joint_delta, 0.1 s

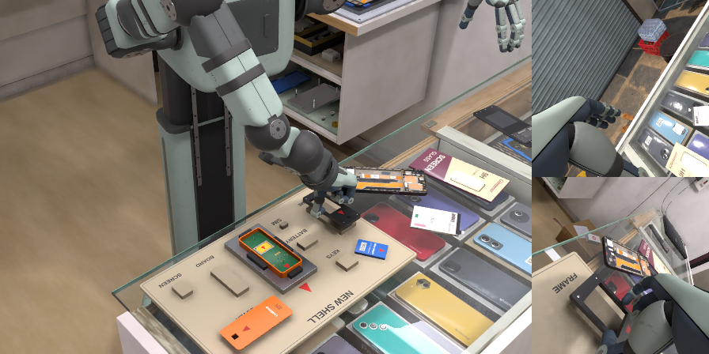R joints 126 -2 14 98 -30 -26 -78, 443 1 34, 0 0 -100, -21 98 0, 24, tips 13 14 91, 13 65 92, 5 37 55, -8 35 49. L joints 162 51 54 109 76 -17 -36, 463 282 317, 0 0 -100, -100 0 0, 81, tips 13 10 103, 18 -89 104, 3 -89 105, -11 -90 102. Torso joints 757. Base. Camera 1192 -572 818, -69 40 -61, 50 87 0

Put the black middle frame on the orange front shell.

R519517485508493482491485t500504499i500496499m500500500r500500500 L500500500500500500501500 B500500500
